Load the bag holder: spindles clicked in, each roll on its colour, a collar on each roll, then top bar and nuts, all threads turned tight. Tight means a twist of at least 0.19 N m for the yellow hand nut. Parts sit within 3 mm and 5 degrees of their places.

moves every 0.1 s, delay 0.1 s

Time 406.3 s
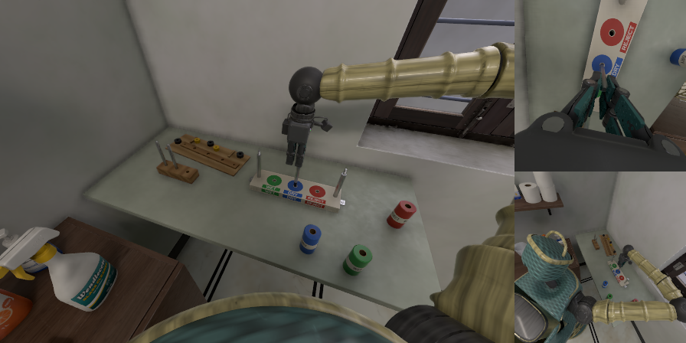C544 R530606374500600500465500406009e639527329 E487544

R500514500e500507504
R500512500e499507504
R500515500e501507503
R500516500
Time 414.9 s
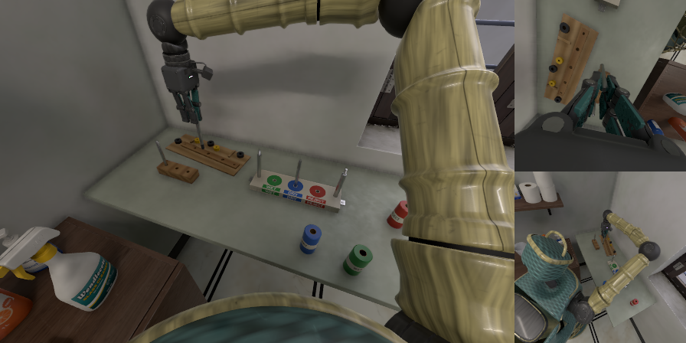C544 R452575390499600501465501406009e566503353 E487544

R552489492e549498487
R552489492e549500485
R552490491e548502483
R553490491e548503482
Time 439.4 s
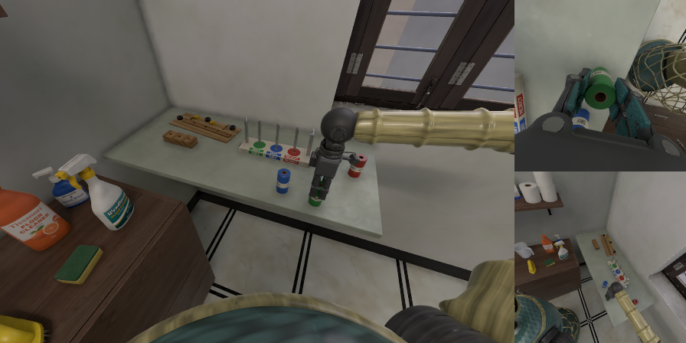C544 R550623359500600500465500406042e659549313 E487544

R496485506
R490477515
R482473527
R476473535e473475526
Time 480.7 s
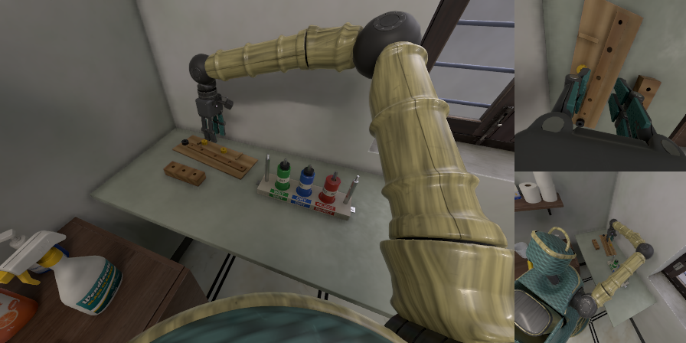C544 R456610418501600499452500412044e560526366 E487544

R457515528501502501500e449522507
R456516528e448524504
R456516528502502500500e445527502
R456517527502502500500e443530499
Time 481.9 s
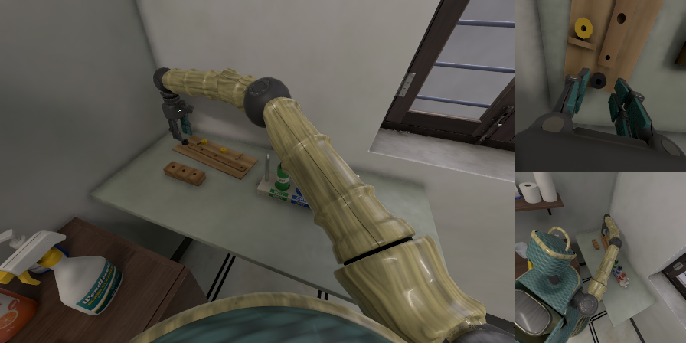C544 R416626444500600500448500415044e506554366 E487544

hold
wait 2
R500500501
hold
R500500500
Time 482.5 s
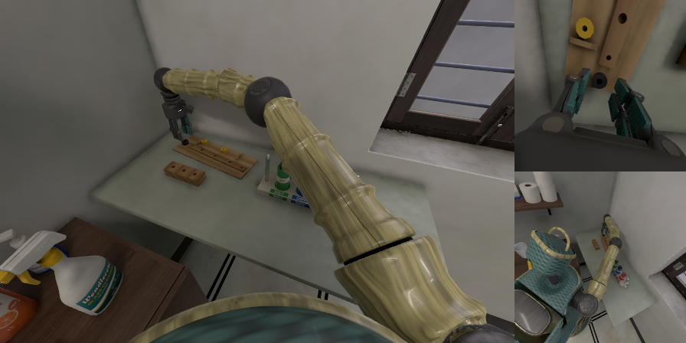C544 R416626444500600500448500415044e506554366 E487544

hold
R500501500
R500510501
R500519501
R500521501
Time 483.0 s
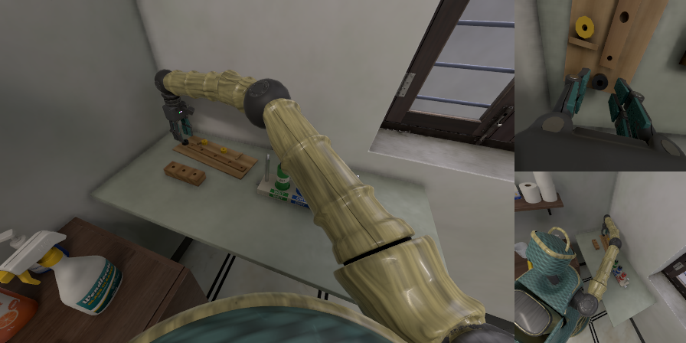C544 R416629445500600500448500415044e505555366 E487544

R500517501
R500509500
hold
hold
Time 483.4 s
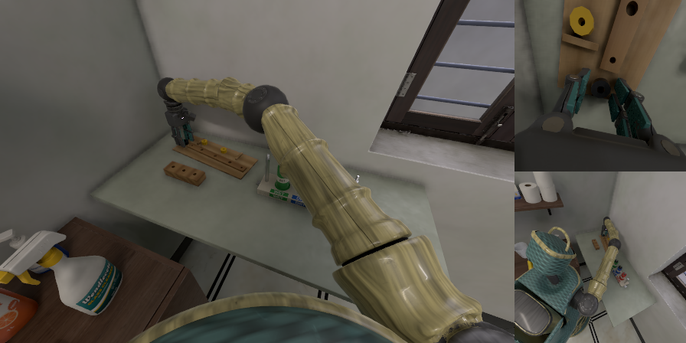C544 R416635445500600500448500415044e505559366 E487544

R500500500500501500482
hold
hold
hold
R500498500
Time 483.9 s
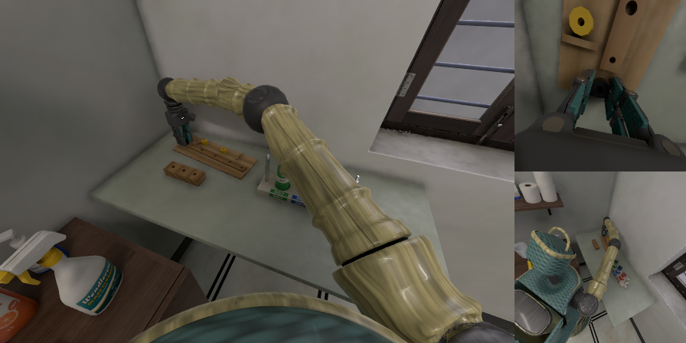C544 R416635445500600500447500415029e505559366 E487544

R501488499
R505477497500499500500e512485501
R517470490e532473505
R530470482500499500500e549464508
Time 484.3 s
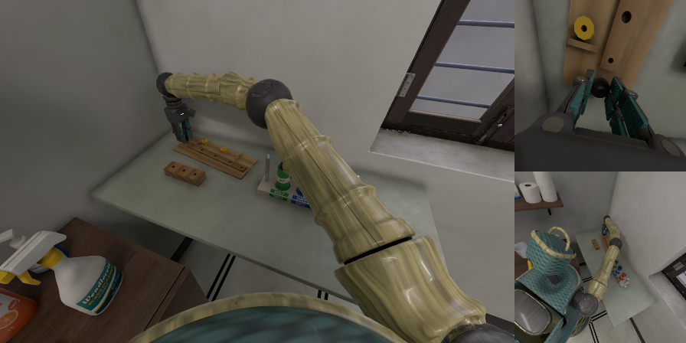C544 R418629444500600501447501415029e507555367 E487544

R539472477e558462507
R542477475499498500500
R543481474
R543483474498498500500
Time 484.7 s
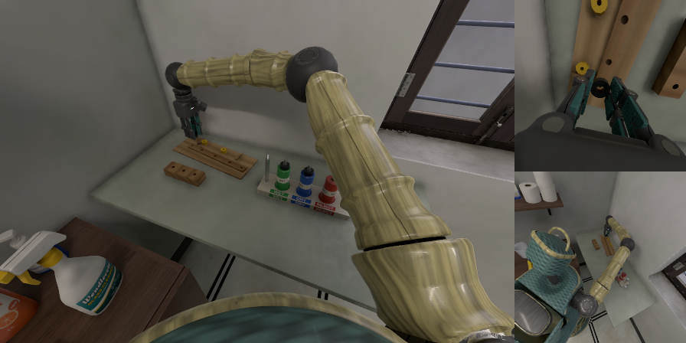C544 R434618434500600502449501414029e530540369 E487544

R544484473e554478496
R545485473499499500500e554481494
R545487473499498499500e552482492
R545487473499498499500e550483490
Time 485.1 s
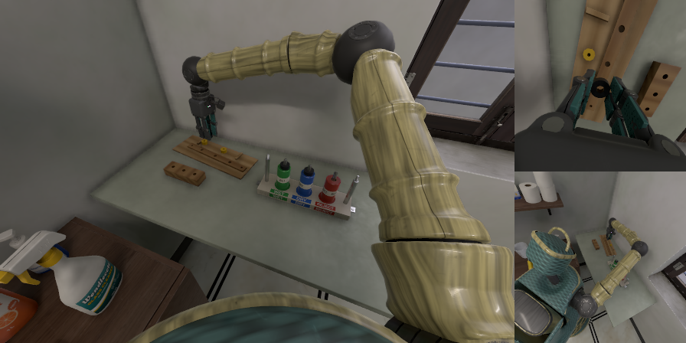C544 R453611423499600501451501413029e554528367 E487544

R544487473e549485488
R545488473499499500500e549487486
R545488473499498499500e548489484
R545488473e548491483
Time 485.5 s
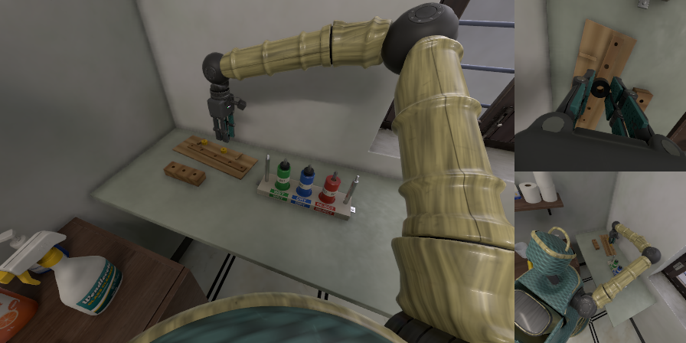C544 R472606411499600501453501412029e576521362 E487544

R545488473499499499500
R545488473499499500500
R545488473499498500500e547497478
R545487473499498499500e547500477
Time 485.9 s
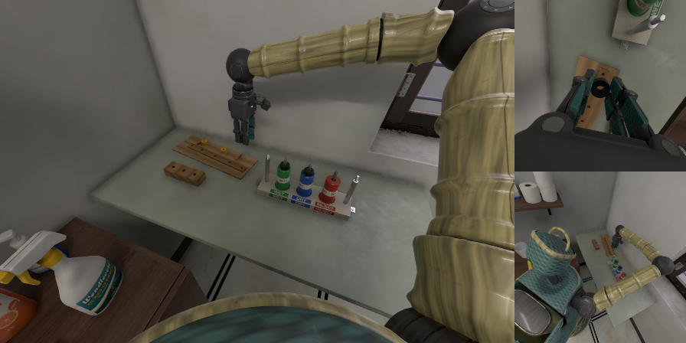C544 R491601399499600501455501411029e597517353 E487544

R545488474e546501475
R545488474499499499500e545502473
R545488473499498499500e545505472
R545487473e545508471
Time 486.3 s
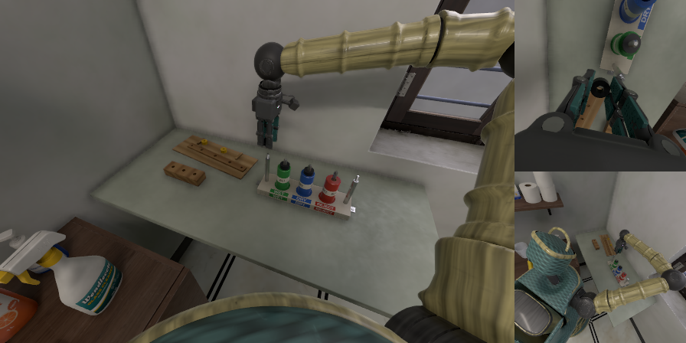C544 R511595388499600501457501410029e617518342 E487544

R545488473499499499500
R545489473499498499500
R545491473
R545492473499499499500e543523466
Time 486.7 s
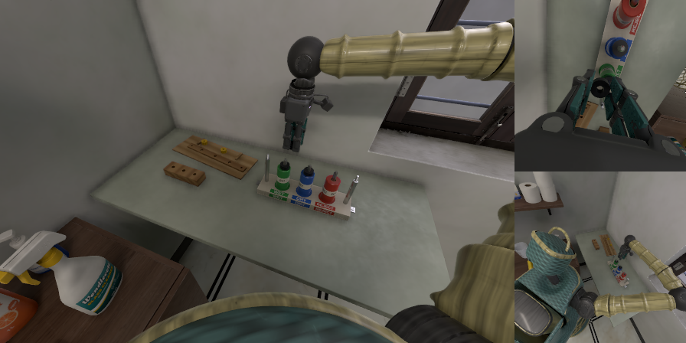C544 R532590375499600501459501409029e642524324 E487544

R546495472499499499500e542530466
R546499473499498499500
R544507474
R539515477499499499500
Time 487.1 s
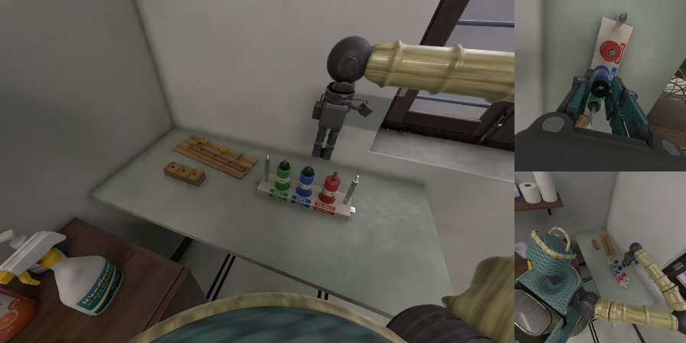C544 R549589364499600501461501408029e655534313 E487544

R526520484
R512520492
R503513498
hold
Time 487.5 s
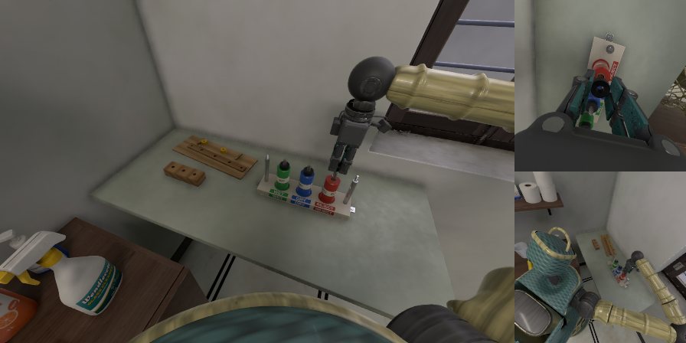C544 R559597358500600500462500407029e665547303 E487544

hold
hold
R499506500
R499513499
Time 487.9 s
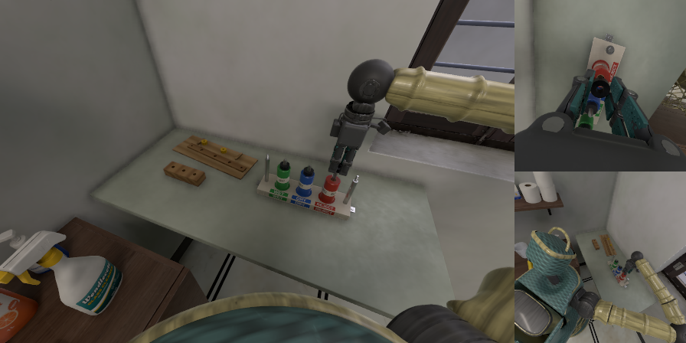C544 R559598359500600500462500407029e665548303 E487544

R499518499
R499519500
R499518500
R499515500
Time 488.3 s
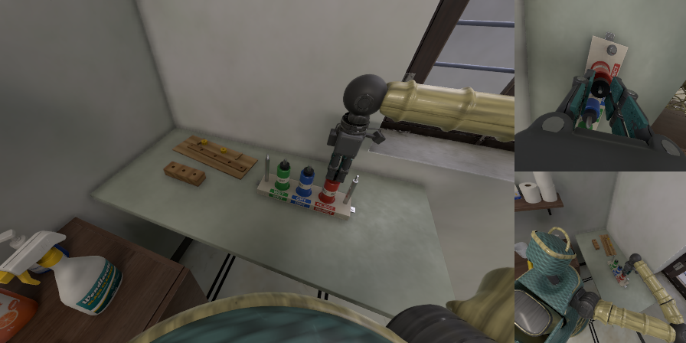C544 R559606358500600500462500407029e665549303 E487544

R500508499
hold
hold
hold
R499501500500500500514
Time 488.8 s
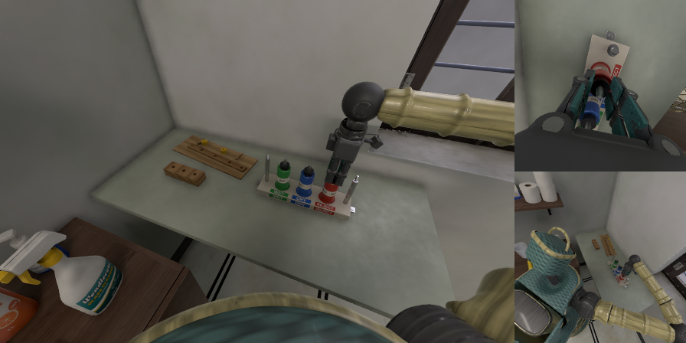C544 R559608358500600500462500408029e666550303 E487544

hold
R500501500
hold
R499493500
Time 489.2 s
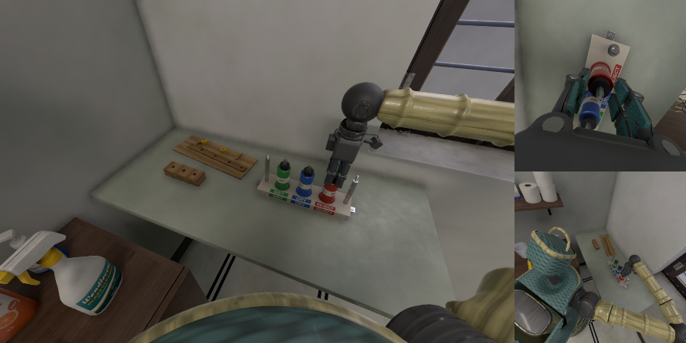C544 R559609358500600500462500408043e666550303 E487544

R498481501
R489472505e491484509
R475469512500501500500e480470521
R462474520500502500500e469459531
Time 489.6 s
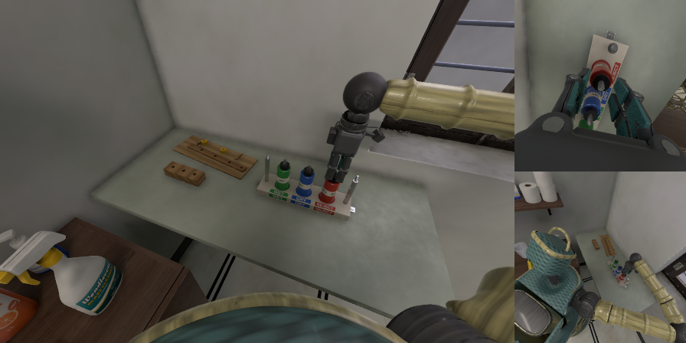C544 R557602359500600500462500407043e664547305 E487544

R455482525500503500500e462458536
R453491526e458463537
R453496526500502500500e456469537
R452500526500502500500e455474536
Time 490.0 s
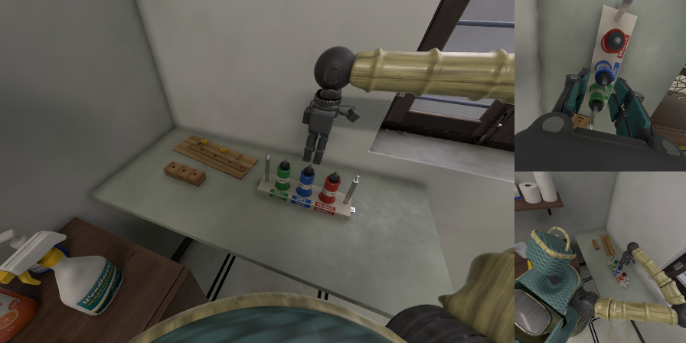C544 R540594369500600500459500409043e649530319 E487544

R451502527501502501500e455479534
R451503526501502501500e455483532
R452505526501502501500e454486530
R453506527501503501500e453490529
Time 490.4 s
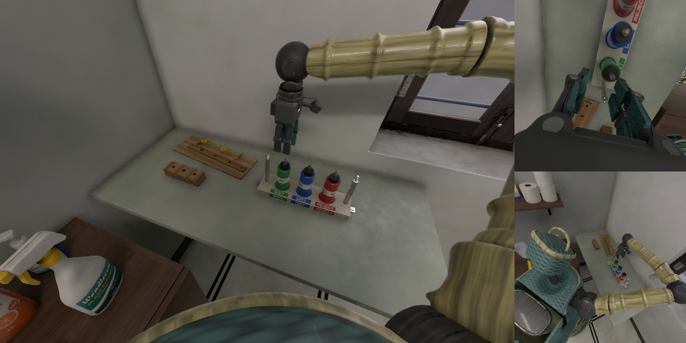C544 R519594381501600500456500410043e628520335 E487544

R453506527e453494528
R452506527500502501500e452495526
R452507526500502501500e451498525
R453508526501502500500e452501523
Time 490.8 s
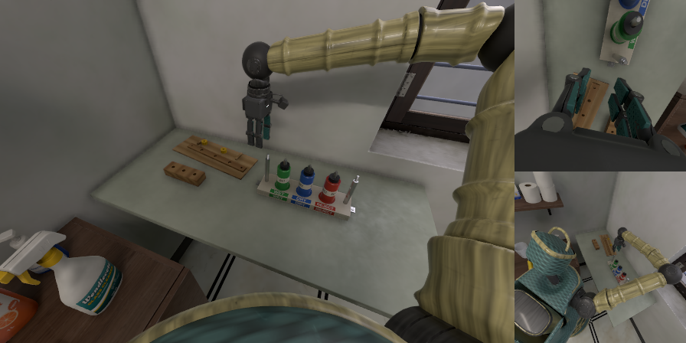C544 R499596393500600499453500412043e607516347 E487544

R454510527501502500500e452504522
R454513527501503501500e452506520
R455516526e453509519
R456521524501502501500e454514518
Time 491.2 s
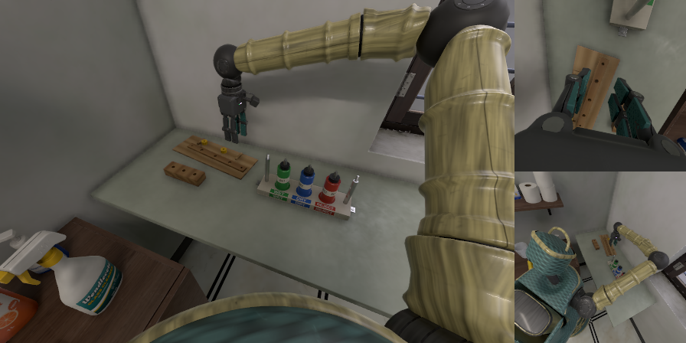C544 R478601404500600499450500413043e585517357 E487544

R458526523501502500500e455517517
R464533521501503500500e461520515
R472540518e467523514
R482540512501502501500e477522511
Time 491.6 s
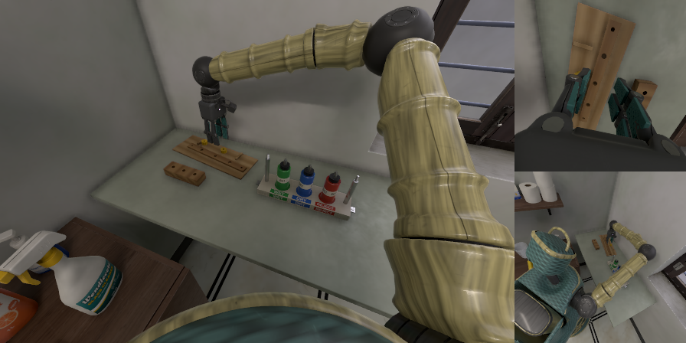C544 R459614415501600499447500415043e562527366 E487544

R491533507e489516507
R498521503e496510504
R501509500e500505502
hold
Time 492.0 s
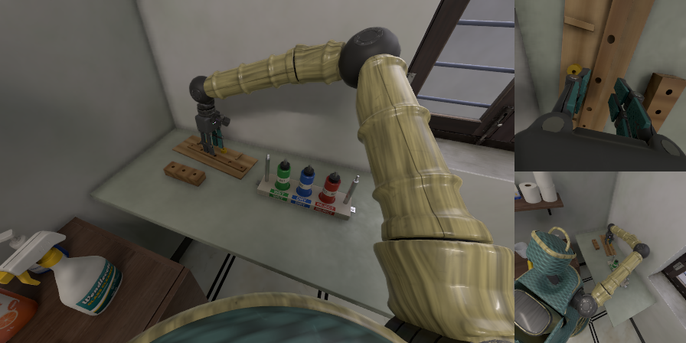C544 R455625417500600500446500416043e558531368 E487544

hold
hold
R493501506
R485503512
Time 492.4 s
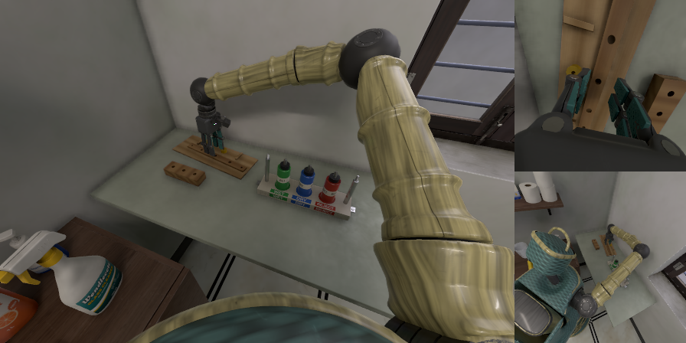C544 R455626418500600500446500416043e559532368 E487544

R483507513
R486511510
R493514505
R498515502e497509503
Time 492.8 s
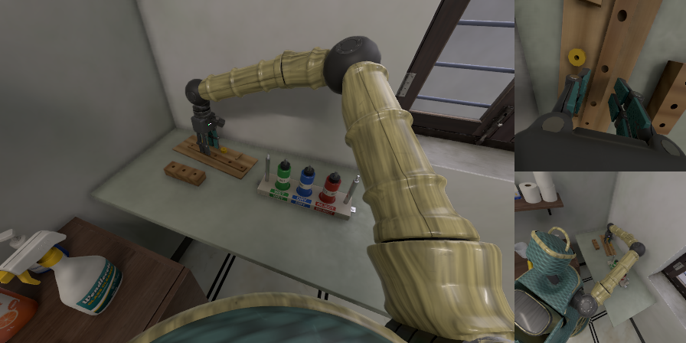C544 R449629423500600500446500416043e551535370 E487544

R500514501e500511504
R500512500e499508503
R500508499
hold
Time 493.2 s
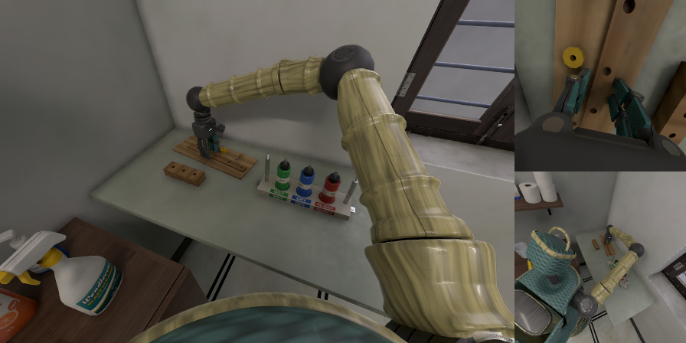C544 R448636423500600500446500416043e550539371 E487544

hold
R500499500
R500499500500500500480
hold
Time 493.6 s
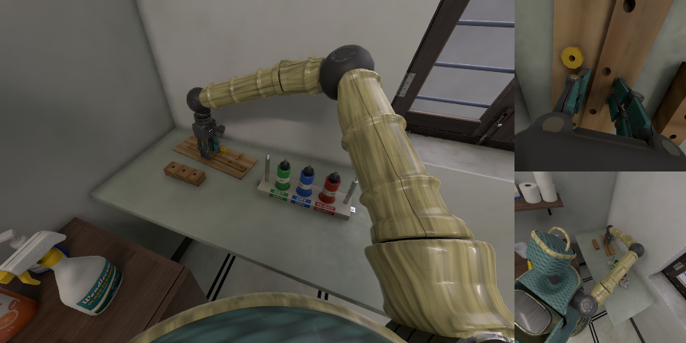C544 R448636423500600500446500416043e550539371 E487544

hold
R500500500
R500498500
R500488500
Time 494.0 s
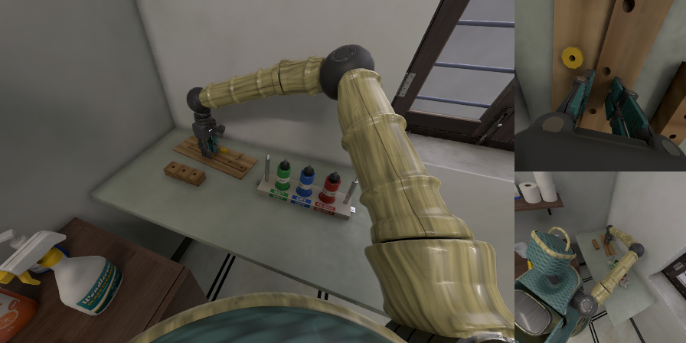C544 R449636423500600500446500416029e550539371 E487544

R500475499
R503461497500499500500e507482494
R507453494500498500500e514478492
R514450491499497499500e519475490
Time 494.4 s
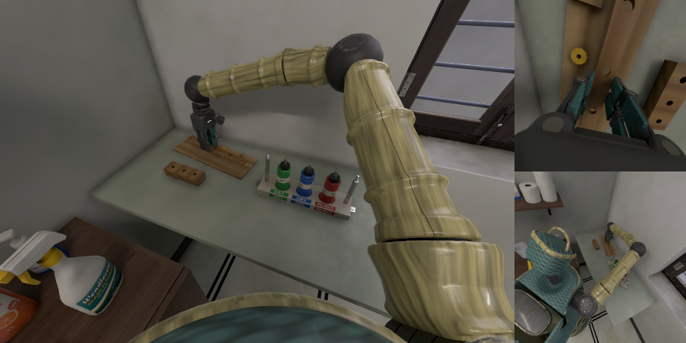C544 R450623422500600501447500416029e552534369 E487544

R520453487499497499500e524475489
R527459483499498500500e533477488
R533465479500498500500e538477486
R538472476500497500500e543481485
